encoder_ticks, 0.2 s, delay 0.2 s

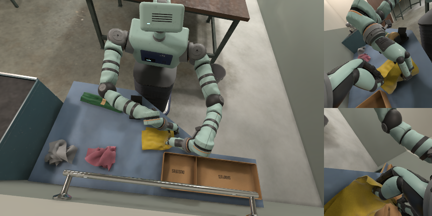R joints 93 21 -55 74 106 -69 -13, 563 150 92, 13 15 -98, -7 99 14, 0, tips 13 36 102, 18 47 105, 4 48 104. L joints 87 44 -37 60 141 -117 -11, 625 152 127, -18 0 -98, -3 100 0, 0, tips 14 -37 102, 17 -44 103, 3 -46 104. Torso joints 119. Base. Camera 810 31 875, -44 5 -90, -11 99 11
3106,2288,1420,2890,3250,1269,1902,0,13,36,102,18,47,105,4,48,104,3039,2549,1627,2728,3656,713,1919,0,14,-37,102,17,-44,103,3,-46,104,119,0,0,2048

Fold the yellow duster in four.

3086,2302,1430,2904,3254,1274,1880,0,13,41,100,17,43,103,4,46,104,3041,2533,1622,2722,3641,722,1919,0,14,-41,101,18,-43,103,3,-46,104,119,0,0,2048
